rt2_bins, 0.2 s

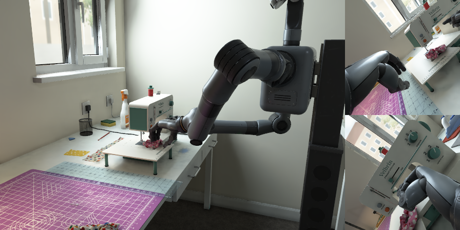R 612 -10 179, 49 86 11, 87 -49 0, 0, tips 28 42 81, 23 47 124, 6 44 75, -13 40 67. L 480 277 176, 46 -5 -89, -88 9 -46, 30, tips 17 -24 123, 26 -70 125, 6 -70 124, -15 -70 121. Base. Camera -89 1225 549, 47 -85 -23, -88 -48 1

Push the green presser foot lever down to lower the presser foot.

0 133 129 125 128 128 128 255 128 128 128 128 128 128 128 128 128 128 128 128 128 128 128 128 128 128 177 128 128 128 128 128 128 128 128 128 128 128 128 128 128 128
